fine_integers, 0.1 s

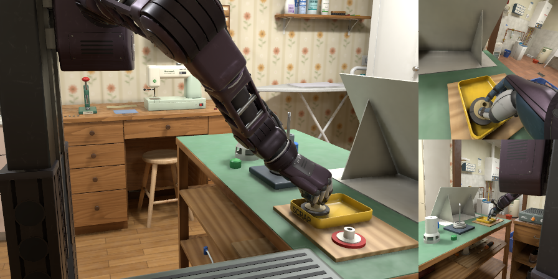R 454 -311 41, 31 36 -88, 75 -66 0, 5, tips 13 27 105, 13 51 105, 6 38 52, -9 36 47, -18 35 42. Base. Camera 93 -977 334, 21 95 -23, 98 -21 0
45403,-31095,4126,-26121,-11784,-6545,508,1320,2682,10459,1303,5108,10518,553,3792,5249,-889,3586,4657,-1845,3524,4245,0,0,0

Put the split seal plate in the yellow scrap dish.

45360,-31106,3506,-26128,-11780,-6549,0,1465,3876,10031,1482,4023,10171,550,3794,5240,-909,3608,4629,-1797,3475,4283,-13,13,0
